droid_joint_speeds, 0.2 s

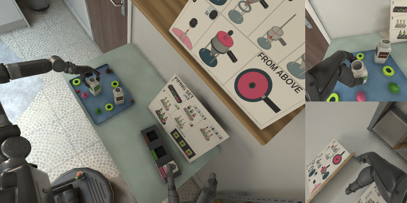R joints 69 -1 -2 121 11 -80 84, 530 -121 553, 63 77 11, 73 -63 26, 96, tips 15 -12 123, 21 106 124, 4 106 125, -13 107 122, -28 104 102. L joints 55 104 -67 97 123 -32 7, 415 536 108, 17 -45 -88, -94 -35 0, 50, tips 15 -13 125, 23 -78 126, 7 -78 125, -10 -40 64, -21 -39 58. Torso joints 238. Base. Camera 359 -83 1067, 30 34 -89, 88 -45 13

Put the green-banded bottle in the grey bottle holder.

[0.00, 0.00, 0.00, 0.00, 0.00, 0.00, 0.00, 0.00, 0.000, 0.000, 0.000, 0.000, 0.000, 0.000, 0.000, 0.000, 0.000, 0.000, 0.000, 0.000, 0.000, 0.000, 0.000, 0.01, 0.06, 0.19, 0.03, -0.08, -0.17, 0.15, 0.64, 0.000, 0.000, 0.000, 0.000, 0.011, 0.000, 0.000, 0.010, 0.004, 0.000, 0.000, -0.011, 0.000, 0.000, 0.000, 0.000, 0.000, 0.000, 0.00]
